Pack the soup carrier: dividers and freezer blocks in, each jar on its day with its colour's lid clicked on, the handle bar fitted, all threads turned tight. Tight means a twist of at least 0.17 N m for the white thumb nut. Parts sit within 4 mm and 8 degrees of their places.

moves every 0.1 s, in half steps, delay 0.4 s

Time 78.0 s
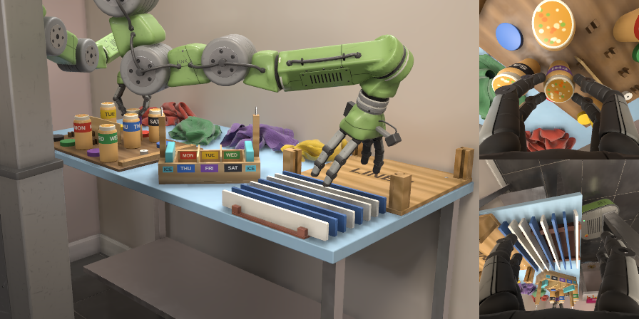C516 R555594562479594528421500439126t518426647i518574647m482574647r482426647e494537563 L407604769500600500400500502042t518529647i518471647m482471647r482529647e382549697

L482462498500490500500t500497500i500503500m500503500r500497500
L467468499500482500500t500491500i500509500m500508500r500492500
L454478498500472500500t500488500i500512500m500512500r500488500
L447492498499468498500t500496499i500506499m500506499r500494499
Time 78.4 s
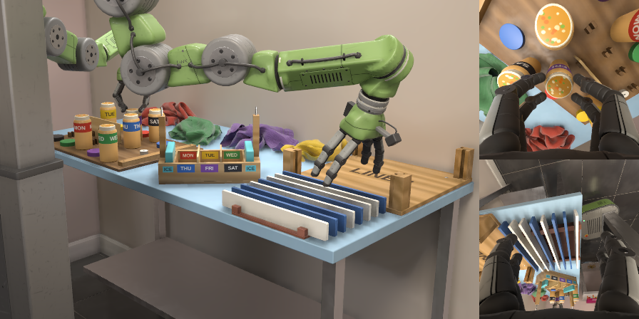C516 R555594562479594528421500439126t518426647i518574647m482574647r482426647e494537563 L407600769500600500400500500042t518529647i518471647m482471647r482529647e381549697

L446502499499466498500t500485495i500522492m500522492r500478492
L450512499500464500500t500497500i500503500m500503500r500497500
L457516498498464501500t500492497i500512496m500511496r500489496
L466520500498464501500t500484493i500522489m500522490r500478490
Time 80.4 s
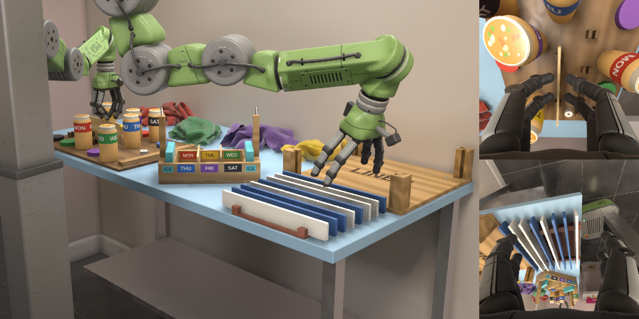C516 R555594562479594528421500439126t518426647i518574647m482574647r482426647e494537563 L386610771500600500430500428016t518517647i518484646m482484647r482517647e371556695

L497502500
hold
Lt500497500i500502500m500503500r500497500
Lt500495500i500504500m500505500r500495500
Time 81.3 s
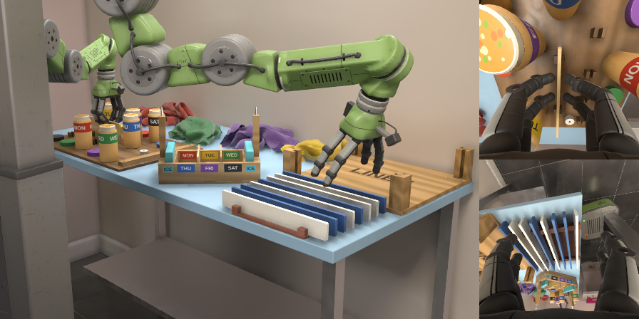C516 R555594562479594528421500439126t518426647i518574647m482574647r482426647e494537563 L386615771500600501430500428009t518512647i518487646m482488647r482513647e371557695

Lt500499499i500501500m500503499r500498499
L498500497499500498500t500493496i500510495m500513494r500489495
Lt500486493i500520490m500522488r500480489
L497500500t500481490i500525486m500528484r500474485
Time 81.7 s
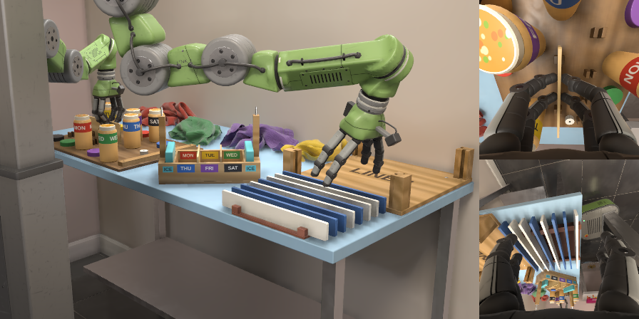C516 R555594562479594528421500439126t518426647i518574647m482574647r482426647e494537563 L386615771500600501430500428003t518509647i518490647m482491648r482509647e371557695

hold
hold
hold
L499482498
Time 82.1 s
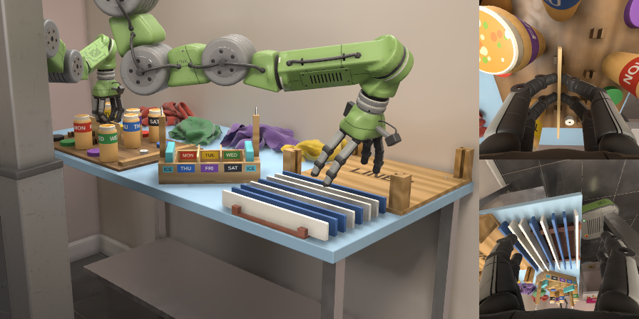C516 R555594562479594528421500439126t518426647i518574647m482574647r482426647e494537563 L386615770500600500430500428000t518507646i518492646m482492647r482508646e371557695

L499464498
L498448497500502500500
L497438492500504500500
L498436480500512500500
L500440466500524500500
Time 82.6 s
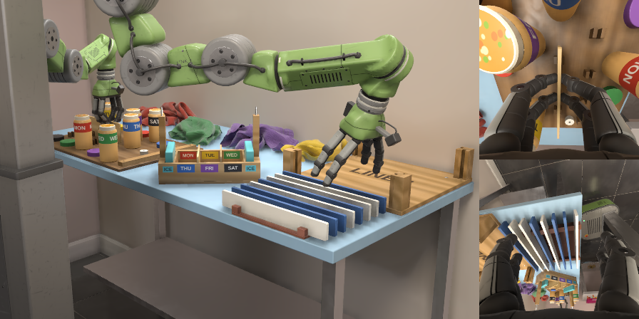C516 R555594562479594528421500439126t518426647i518574647m482574647r482426647e494537563 L386614771500600500430500428000t518507646i518492646m482492647r482507646e371556695

L505448452498532501500
L515452445498536501500
L524456444498538501500
L531460444498538501500
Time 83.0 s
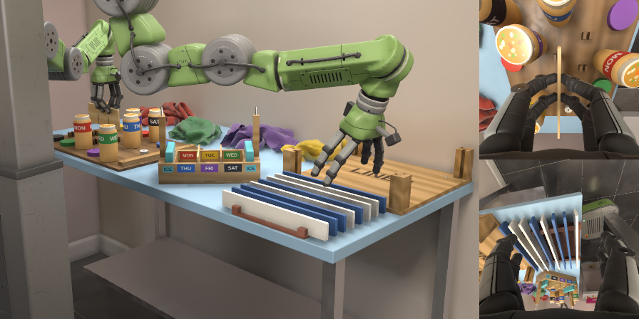C516 R555594562479594528421500439126t518426647i518574647m482574647r482426647e494537563 L386600768501600501425501433000t518507646i518492646m482493647r482507646e371556693

L538464443498538501500
L545468446497540500500
L551472447497540500500
L553478447498538501500
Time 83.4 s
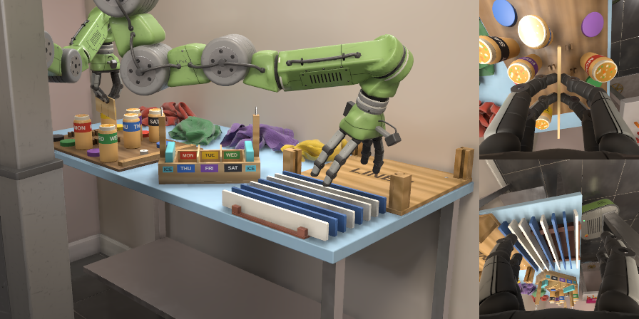C516 R555594562479594528421500439126t518426647i518574647m482574647r482426647e494537563 L389591758500600501412501452000t518507646i518492646m482493647r482507646e372555687

L555482449500538500500
L556484451499538498500
L557488450497538500500
L557492450498538501500
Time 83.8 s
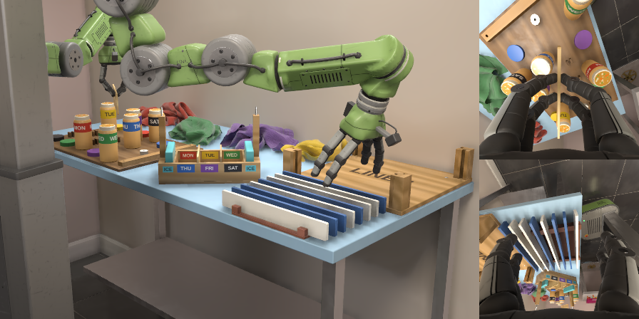C516 R555594562479594528421500439126t518426647i518574647m482574647r482426647e494537563 L399584746500600501402501480000t518507646i518492646m482493647r482507646e375550678

L557494450500538500500
L559496448499538498500
L559498448499538498500
L557500450500536500500
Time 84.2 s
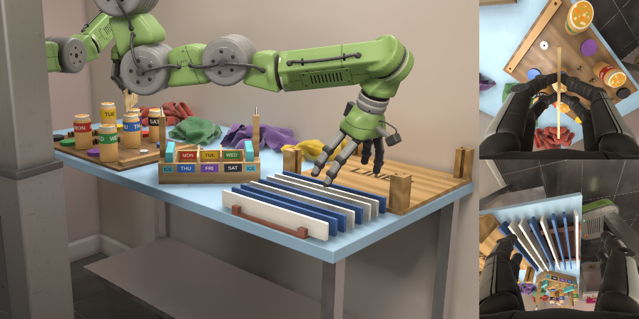C516 R555594562479594528421500439126t518426647i518574647m482574647r482426647e494537563 L412580735500600500400500508000t518507646i518492646m482493647r482507646e379546671

L557502450500536500500
L558502447499538498500
L557504445499538498500
L555506446499538498500
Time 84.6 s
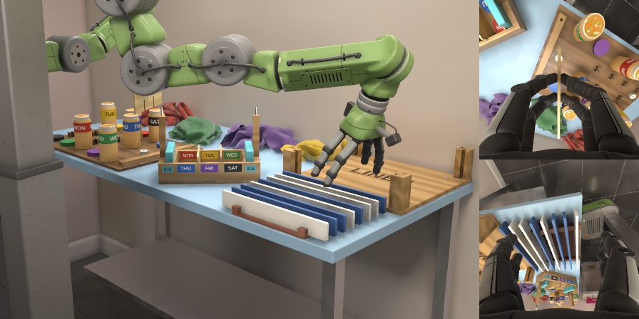C516 R555594562479594528421500439126t518426647i518574647m482574647r482426647e494537563 L427580723500600500408500539000t518507646i518492646m482493647r482507646e385545664

L555508446500538500500
L552510446500538500500
L551512444499536498500
L550514443499536498500
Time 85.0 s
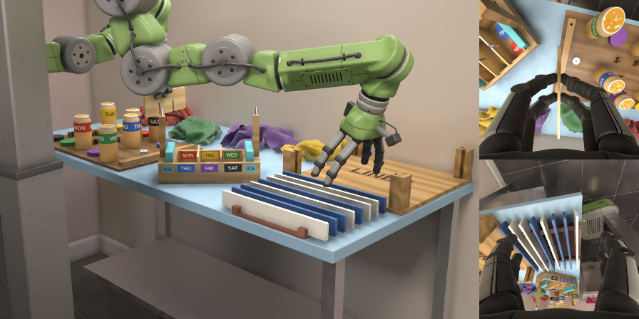C516 R555594562479594528421500439126t518426647i518574647m482574647r482426647e494537563 L439581713500600500421500561000t518507646i518492646m482493647r482507646e388545661

L547518442499538498500
L544518442500538497500
L542522441502538499500
L539526441500538500500
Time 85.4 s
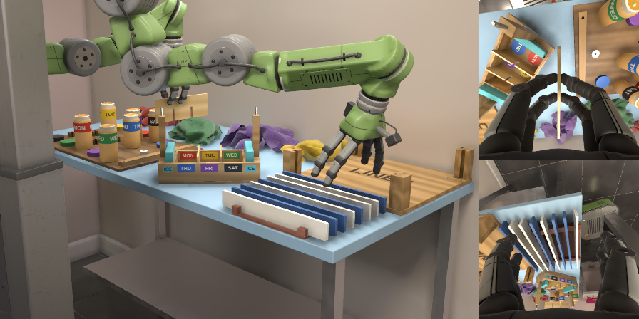C516 R555594562479594528421500439126t518426647i518574647m482574647r482426647e494537563 L451583701499600500441500581000t518507646i518492646m482493647r482507646e393546657

L534528441499536498500
L531530444499534498500
L522526455500528500500
L514518468499520498500
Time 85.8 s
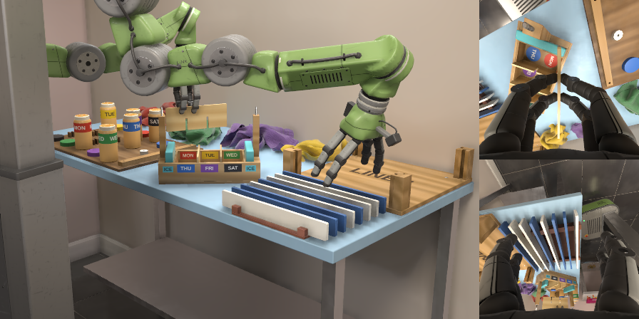C516 R555594562479594528421500439126t518426647i518574647m482574647r482426647e493537563 L461588689500600501466499594000t518507646i518492646m482493647r482507646e397549653

L504510482499510498500
hold
hold
hold
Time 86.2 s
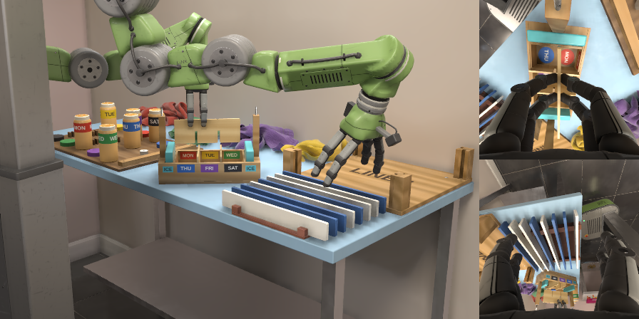C516 R555594562479594528421500439126t518426647i518574647m482574647r482426647e493537563 L469595676499600500493499600000t518507646i518492646m482493647r482507646e400553648

hold
hold
hold
L496496501
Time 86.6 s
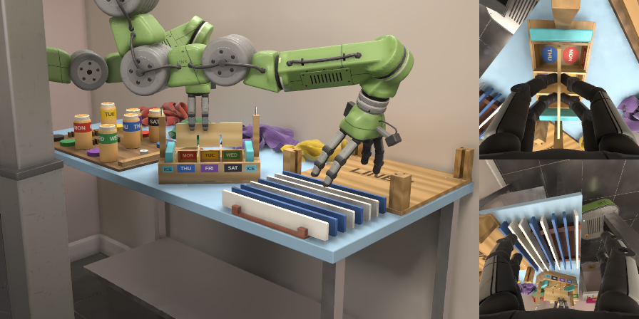C516 R555594562479594528421500439126t518426647i518574647m482574647r482426647e493537563 L470596675500600500495500600000t518507646i518492646m482493647r482507646e400553648

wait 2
L497500500
hold
L498502501502502499500
L498510501503504500500
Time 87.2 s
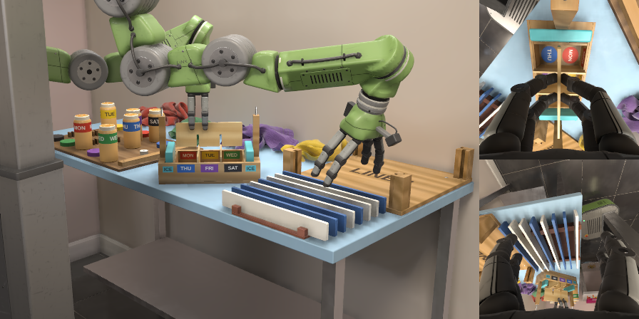C516 R555594562479594528421500439126t518426647i518574647m482574647r482426647e493537563 L470595675500600500495500600000t518507646i518492646m482493647r482507646e400553648

L498518501502504503500
L498520501502502506500
L500518500499500506500
L500512500500500503500
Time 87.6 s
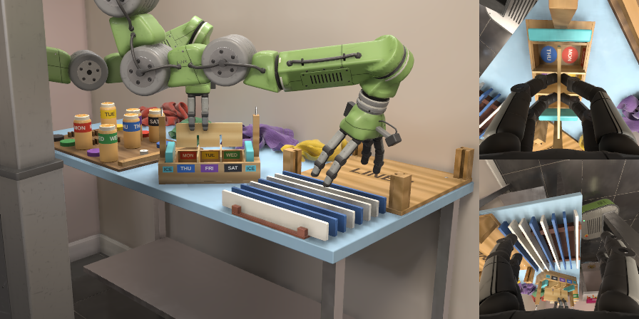C516 R555594562479594528421500439126t518426647i518574647m482574647r482426647e493537563 L470597675499600501497499600000t518507646i518492646m482493647r482507646e400554648

L497506500501500502500
L497506500
L499506498
L502506499
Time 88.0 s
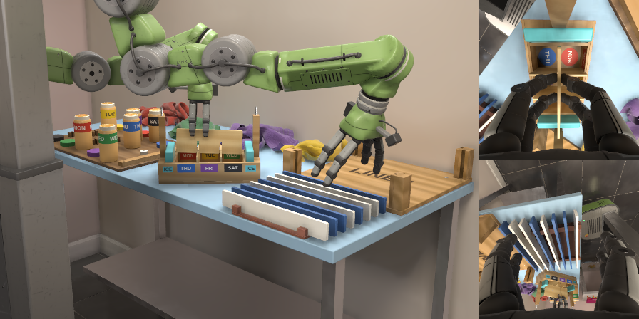C516 R555594562479594528421500439126t518426647i518574647m482574647r482426647e493537563 L470601675496600501498499600000t518507646i518492646m482493647r482507646e402554648

L503506500499500498500
L500506500500500497500
L497504500499500496500
L494504499501500494500
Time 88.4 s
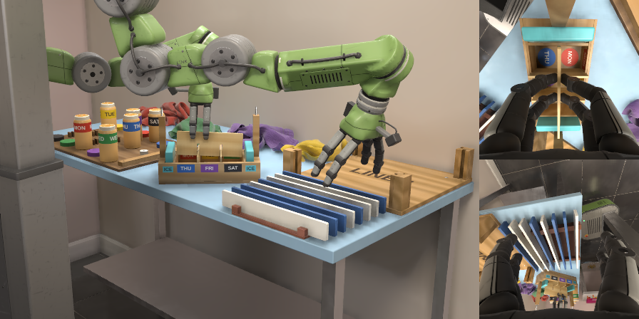C516 R555594562479594528421500439126t518426647i518574647m482574647r482426647e493537563 L470602675495600502498498600000t518507646i518492646m482493647r482507646e402555648

L492504499501500494500
L492504499500500493500
L493502500
hold
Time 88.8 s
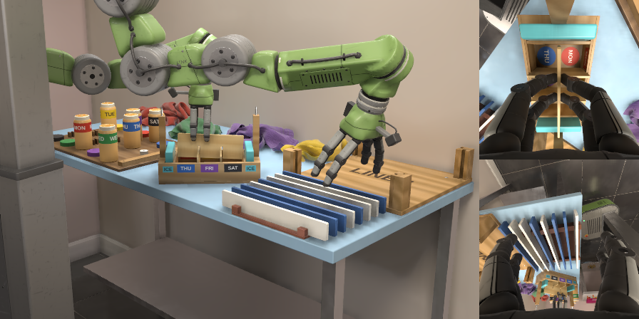C516 R555594562479594528421500439126t518426647i518574647m482574647r482426647e493537563 L471604675497600501498499600000t518507646i518492646m482493647r482507646e402556648

hold
hold
L497502500
L497506500500500497500
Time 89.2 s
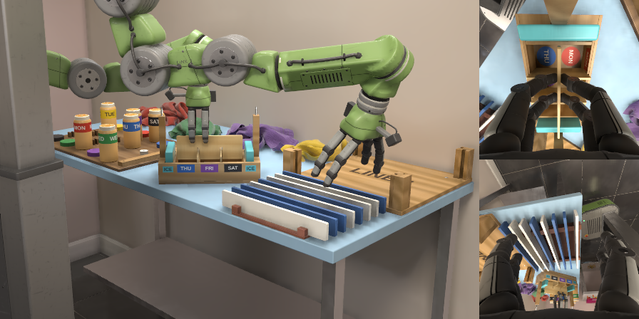C516 R555594562479594528421500439126t518426647i518574647m482574647r482426647e494537563 L470605675500600501498499600000t518507646i518492646m482493647r482507646e399558647

L497506500
L496506498
L496506498
L497506500
L497506500
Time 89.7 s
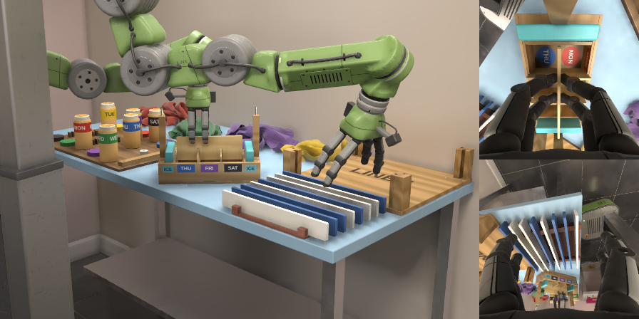C516 R555594562479594528421500439126t518426647i518574647m482574647r482426647e493537563 L470606676501600501497499600000t518507646i518492646m482493647r482507646e398559647

L497506500
L497508500
L497506500
L497502500t500484491i500524486
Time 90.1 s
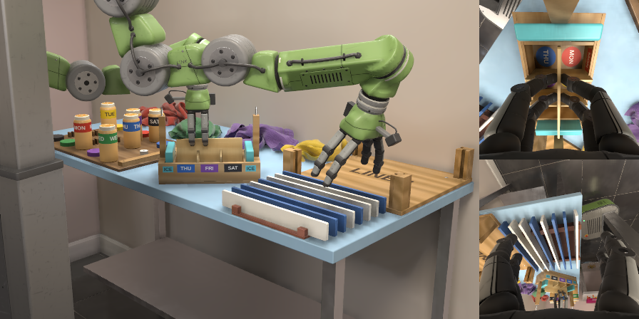C516 R555594562479594528421500439126t518426647i518574647m482574647r482426647e493537563 L470607675501600501498499600000t518507646i518492646m482493647r482507646e398560647

hold
hold
L497514500
L497528500
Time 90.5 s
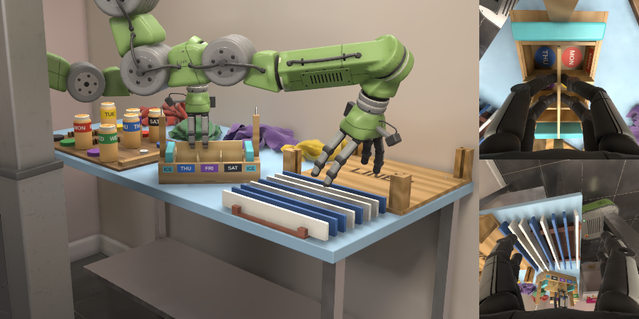C516 R555594562479594528421500439126t518426647i518574647m482574647r482426647e493537563 L470609675501600501497499600000t518507646i518492646m482493647r482507646e398561647

L497530500
L497524500
L497514500
hold
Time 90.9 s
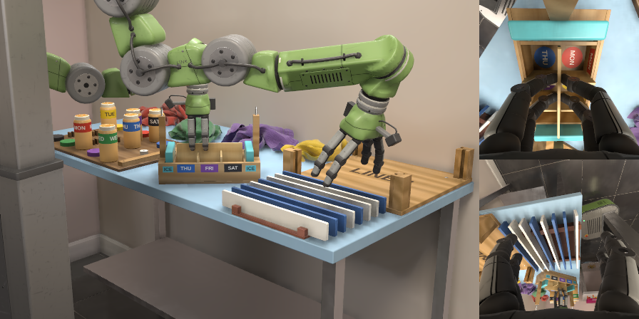C516 R555594562479594528421500439126t518426647i518574647m482574647r482426647e493537563 L470611675501600501498499600000t518507646i518492646m482493647r482507646e398561647

hold
Lt500487494i500518491m500521489r500481490
Lt500496498i500507497m500507497r500493497
Lt500501500i500499500m500499500r500501500
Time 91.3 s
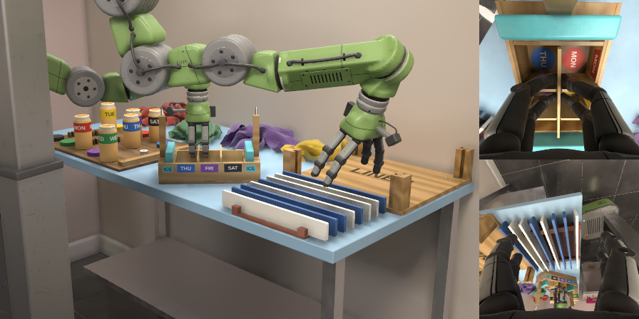C516 R555594562479594528421500439126t518426647i518574647m482574647r482426647e493537563 L470616675501600501497499600000t518507646i518492645m482493647r482507646e398564647

Lt500501500i500499500m500499500r500501500
Lt500502500i500498500m500498500r500501500
Lt500502500i500498500m500498500r500502500
Lt500505500i500495500m500494500r500505500
Li500495500
Li500497501m500496500
hold
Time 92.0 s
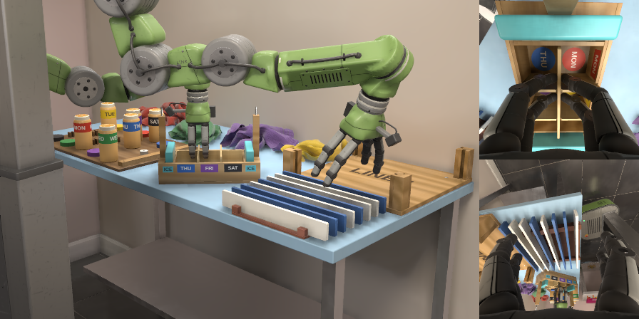C516 R555594562479594528421500439126t518426647i518574647m482574647r482426647e494537563 L470616675501600501498499600005t518510646i518489646m482490647r482510647e397564647

Lt500501500
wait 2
L497484500
L497468500
L493454505
L490448514t500503500i500497500m500498500r500503500
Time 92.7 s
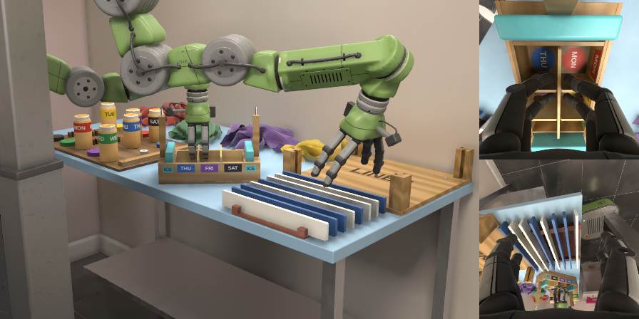C516 R555594562479594528421500439126t518426647i518574647m482574647r482426647e493537563 L470616675501600501498499600014t518515646i518485647m482485647r482515647e397564647

L483452532t500508500i500492500m500492500r500508500
L474458550t500513500i500486500m500487500r500514500
L463464573t500514500i500485500m500485500r500515500
L456470587498502501500
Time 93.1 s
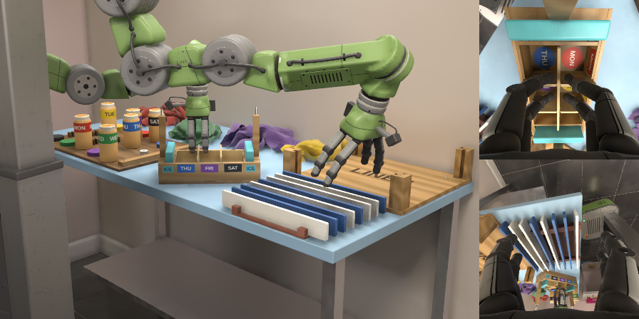C516 R555594562479594528421500439126t518426647i518574647m482574647r482426647e493537563 L469608676502600502497498600014t518515646i518485647m482485647r482515647e398560647

L453476592
L454482594
L452486595
L452486595503502500500
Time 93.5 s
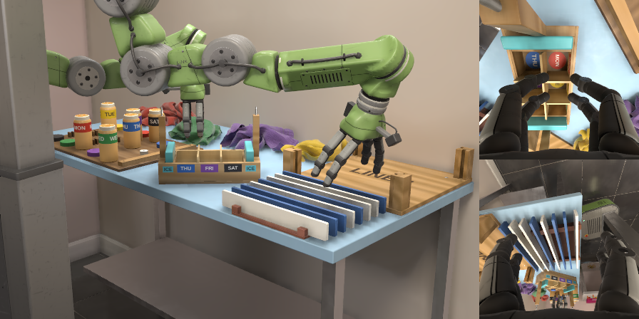C516 R555594562479594528421500439126t518426647i518574647m482574647r482426647e493537563 L463600689501600501498499600041t518529647i518472647m482472647r482528647e396556653

L452488595
L454488594
L453490597
L453492597501502502500
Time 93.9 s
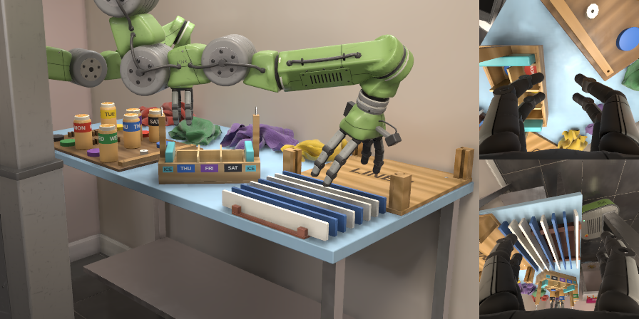C516 R555594562479594528421500439126t518426647i518574647m482574647r482426647e494537563 L454596710501600500499500600048t518532646i518468647m482468647r482532647e395552663

L452492595
L452494595
L452498595
L454500594500502500500
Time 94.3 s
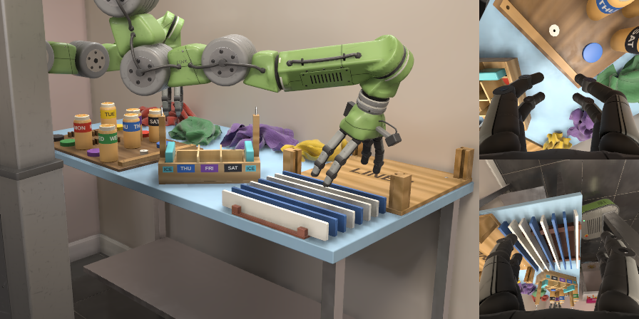C516 R555594562479594528421500439126t518426647i518574647m482574647r482426647e494537563 L445595728501600501499499600048t518532646i518468647m482468647r482532647e394549671

L458502586
L464504574
L473506556
L481504536
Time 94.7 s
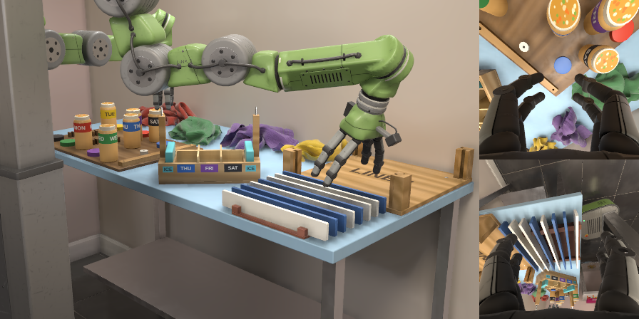C516 R555594562479594528421500439126t518426647i518574647m482574647r482426647e494537563 L434594752500600500501500600048t518532646i518468647m482468647r482532647e393540689

L489502515
hold
hold
L499500498
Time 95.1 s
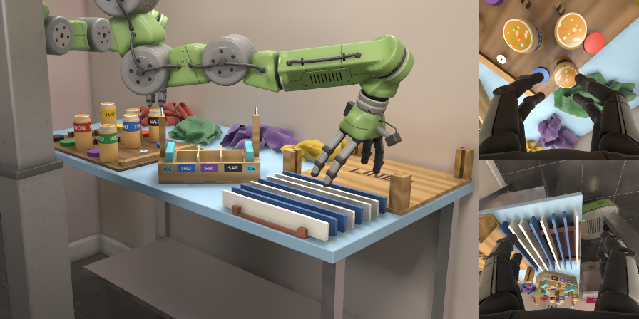C516 R555594562479594528421500439126t518426647i518574647m482574647r482426647e494537563 L427595767500600499501501600048t518532646i518468647m482468647r482532647e392533698

hold
hold
L497508500
L497520500
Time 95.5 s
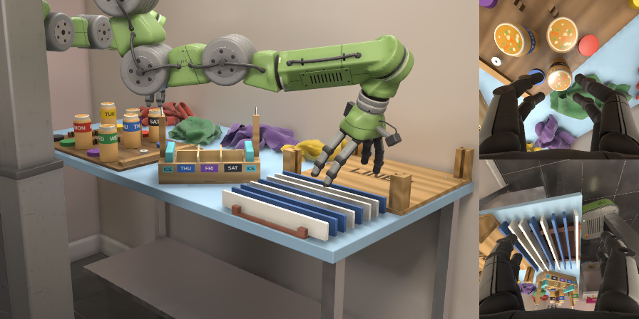C516 R555594562479594528421500439126t518426647i518574647m482574647r482426647e494537563 L427595768500600500501500600048t518532646i518468647m482468647r482532647e392533699

L497528500
L496530498
L498526497
L497522500
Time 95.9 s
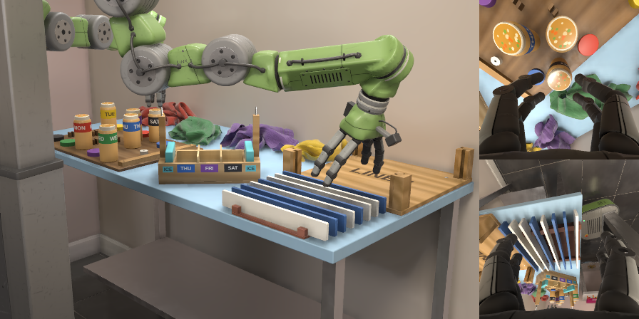C516 R555594562479594528421500439126t518426647i518574647m482574647r482426647e494537563 L427597768500600500501500600048t518532646i518468647m482468647r482532647e392534699

L497510500
L496502498
hold
Lt500497500i500503500m500504500r500497500
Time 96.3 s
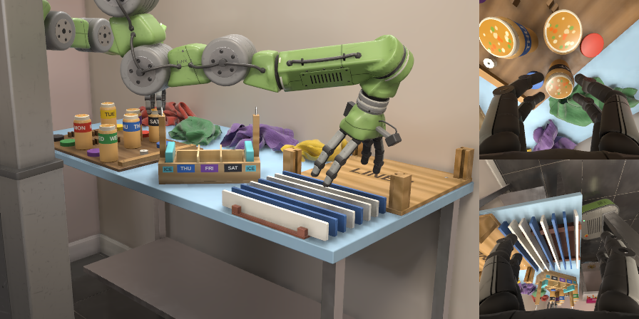C516 R555594562479594528421500439126t518426647i518574647m482574647r482426647e494537563 L427603768500600500501500600048t518532646i518468647m482468647r482532647e393536699

Lt500495500i500506500m500506500r500495500
Lr500495500
Lt500495500i500506500m500506500r500495500
Lt500495500i500506500m500506500r500495500
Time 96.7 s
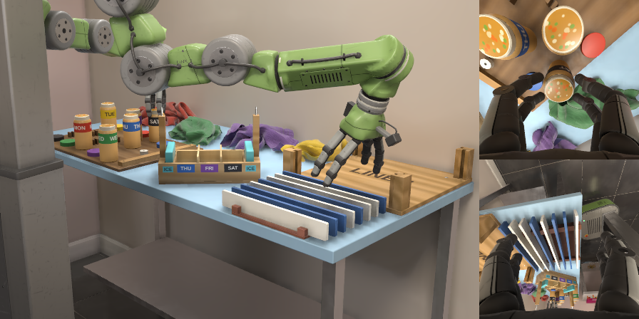C516 R555594562479594528421500439126t518426647i518574647m482574647r482426647e494537563 L427604768500600500501500600048t518532646i518468647m482468647r482532647e393536699

Lt500495500i500506500m500506500r500495500
Lt500501500i500501500m500501500r500495500
Lt500494498i500509497m500509497r500492498
Lt500493498i500510497m500510497r500491497
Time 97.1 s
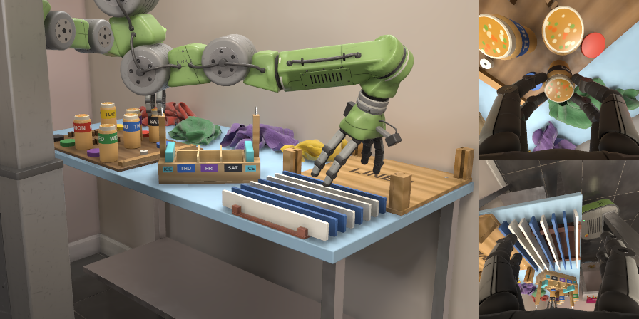C516 R555594562479594528421500439126t518426647i518574647m482574647r482426647e494537563 L427604768500600500501500600036t518526647i518474647m482474647r482526647e393536699

Lm500510497r500491497
Lt500493498i500512496m500512496r500489496
Lt500492498i500513496m500513496r500487496
Lt500491497i500514495m500515495r500486495
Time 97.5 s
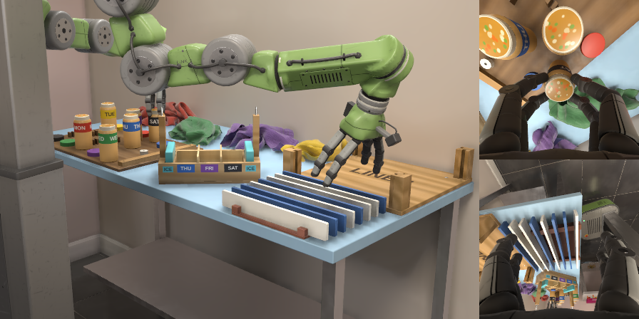C516 R555594562479594528421500439126t518426647i518574647m482574647r482426647e494537563 L427604768500600500501500600032t518524646i518476647m482477647r482525647e393536699

Lt500490497i500516495m500516495r500484495
Lt500489496i500517494m500517494r500483494
L496492498t500488497i500518494m500518494r500482494
L498476497t500487496i500520493m500520493r500480493
L503458493i500521492m500521492r500479493
L508448484t500486495i500522492m500522491r500478492
L519448464t500485495i500524491m500524491r500477491
L533452442t499484494i500525490m500525490r500475490
L544460424i500526489m500526489r500474490
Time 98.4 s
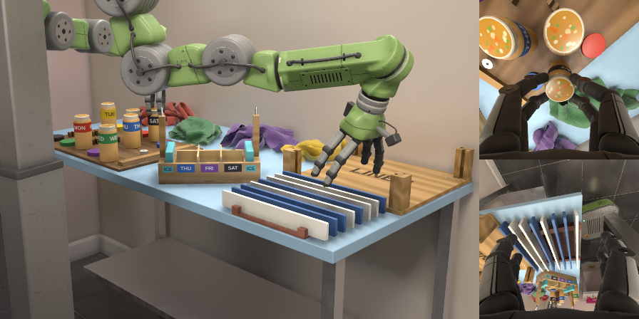C516 R555594562479594527421500439126t518426647i518574647m482574647r482426647e494537563 L427601768500600500501500600031t519523646i518476647m482477647r482525647e392535698

L553464416t499483494i500527489m500527488r500473489
L557470411500498500500t499482493i500529488m500528487r500471488
L558474410t499481493i500530487m500530487r500470488
L557476408t499480492i500531486m500531486r500469487
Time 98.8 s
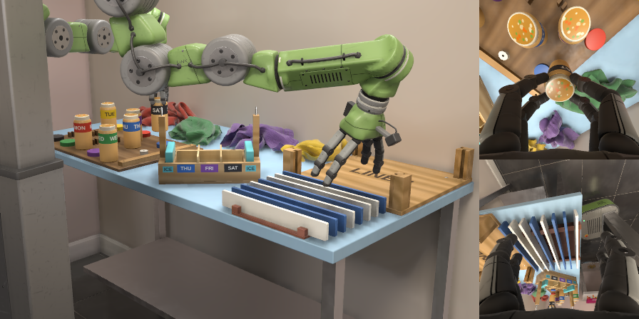C516 R555594562479594528421500439126t518426647i518574647m482574647r482426647e494537563 L433591759500600500501500600031t519523646i518476647m482477647r482525647e395538690

L556478409t499479492i500532486m500532485r500468486
L557482408497498500500t499478491i500533484m500533484r500467485
L559482407i500535484m500534483r500466484
L558484410t499477490i500536483m500535482r500465483
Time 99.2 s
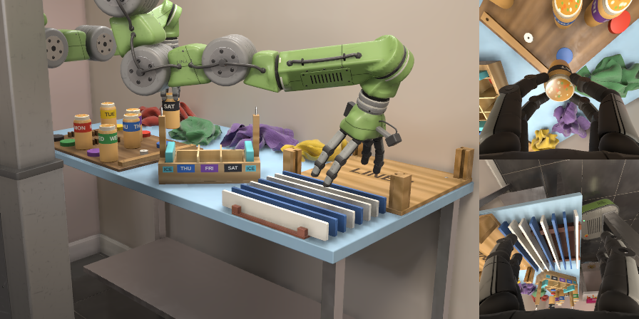C516 R555594562479594528421500439126t518426647i518574647m482574647r482426647e494537563 L446585740500600501500499600031t519523646i518476647m482477647r482525647e399540679

L558486410500498500500t499476490i500537482m500537482r500463483
L557486408t499475489i500538481m500538480r500462481
L557488408t499474489i500539480r500461481
Re503502500 L557492408t499473488i500540479m500540479r500460480e528486463
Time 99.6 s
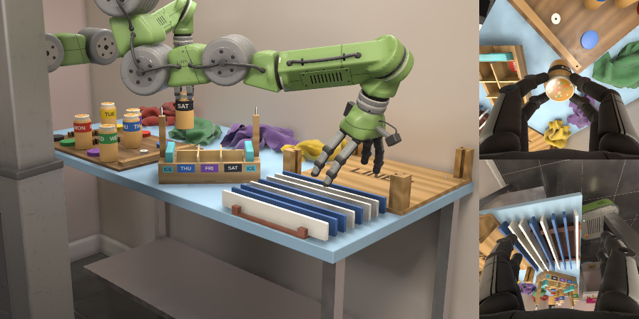C516 R555594562479594528421500439126t518426647i518574647m482574647r482426647e494537563 L459582720500600501499499600031t519523646i518476647m482477647r482525647e404541669

L556496409499498498500i500541478m500541477r500459478e532488465
L556500409t499472487i500542477m500542477r500458478e533496464
L556504409499498498500
L554506413
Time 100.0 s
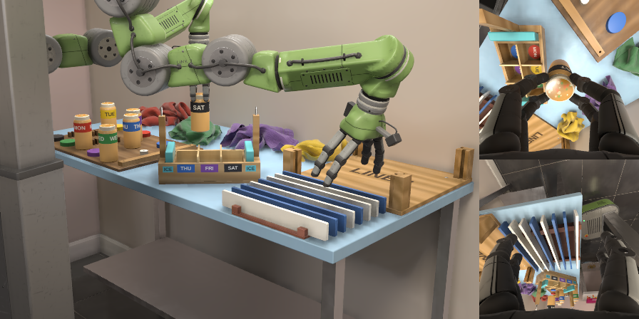C516 R555594562479594528421500439126t518426647i518574647m482574647r482426647e493537563 L472580700500600501498499600031t519523646i518476647m482477647r482525647e409540660

L548512422500498500500
L536516437
L524512454
L511508475499500498500
